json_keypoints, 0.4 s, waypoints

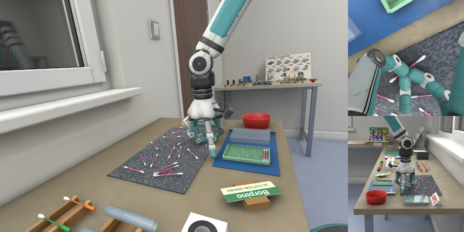R 549 168 1, 1 -1 -100, 96 29 0, 1, tips 0 -7 133, 113 -37 130, 7 7 134, -7 7 134, -112 -37 129. Base. Camera 300 669 246, 57 -78 -25, -82 -57 -11
{"arm": {"points": [547.9, 168.5, 120.8, 538.4, 164.7, 0.8, 558.8, 170.9, 0.8], "thumb": [0.0, -7.1, 133.1], "index": [112.5, -36.6, 129.5], "middle": [6.6, 6.8, 134.0], "ring": [-6.5, 6.7, 134.0], "little": [-112.3, -36.5, 129.3]}, "base": [0.0, 0.0, 0.000]}

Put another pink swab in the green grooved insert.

{"arm": {"points": [539.6, 169.5, 137.7, 531.2, 166.5, 17.6, 550.4, 172.1, 17.8], "thumb": [0.0, -7.1, 132.1], "index": [111.5, -36.6, 130.5], "middle": [4.6, 6.8, 132.0], "ring": [-4.5, 6.7, 132.0], "little": [-110.2, -35.5, 131.4]}, "base": [-0.1, 0.0, 0.000]}
